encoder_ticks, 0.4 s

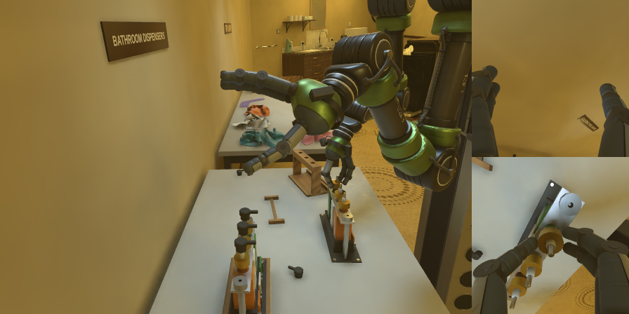R joints -54 -25 128 -13 -65 -160, 265 -3 169, 0 0 -100, -81 -58 0, 30, tips 0 -24 146, 12 23 146, -12 23 146. L joints 35 3 141 -11 -87 -46, 512 495 521, 96 28 -8, -25 64 -73, 126, tips 0 75 145, 12 -74 147, -12 -74 147. Torso joints 788. Base. Camera 466 965 653, 11 -92 -37, -99 -10 -7
1430,1762,3503,1900,1309,229,30,0,-24,146,12,23,146,-12,23,146,2449,2078,3656,1927,1064,1521,126,0,75,145,12,-74,147,-12,-74,147,788,0,0,2048

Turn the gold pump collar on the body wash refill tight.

1345,1802,3475,1673,1129,627,9,0,-9,140,12,13,143,-12,13,143,2449,2078,3656,1927,1062,1521,126,0,75,145,12,-74,147,-12,-74,147,788,0,0,2048
